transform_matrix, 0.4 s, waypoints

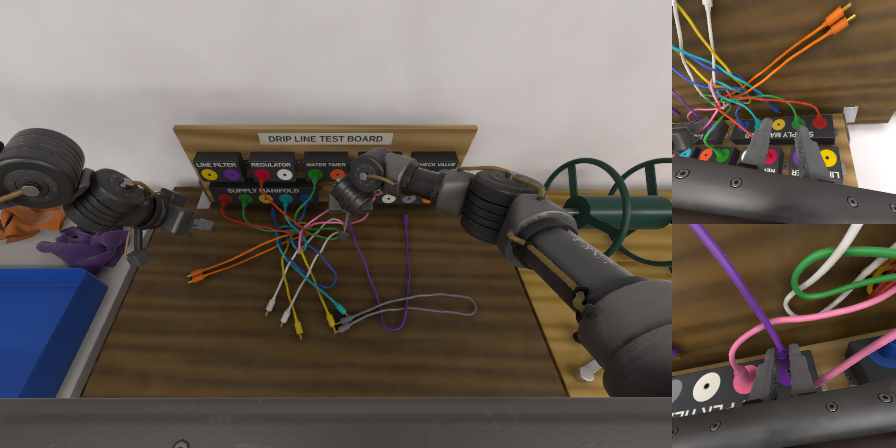R 646 -37 69, 49 0 -87, -1 100 -1, 14. L 493 296 216, 45 -22 -87, 43 90 0, 28. Base. Head 0 54. Camera 122 0 723, 58 0 -81, 0 -100 0
right matrix: -0.870 -0.007 0.493 0.646 -0.009 1.000 -0.001 -0.037 -0.493 -0.005 -0.870 0.069; gripper: 0.014
left matrix: -0.783 0.431 0.448 0.493 0.372 0.902 -0.218 0.296 -0.498 -0.004 -0.867 0.216; gripper: 0.028
base: 0.000 0.000 0.000
head: -0.001 0.948

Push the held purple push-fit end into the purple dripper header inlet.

right matrix: -0.871 -0.006 0.492 0.660 -0.008 1.000 -0.002 -0.039 -0.492 -0.006 -0.871 0.069; gripper: 0.000
left matrix: -0.783 0.423 0.456 0.493 0.365 0.906 -0.214 0.295 -0.503 -0.001 -0.864 0.215
base: 0.001 0.000 -0.001
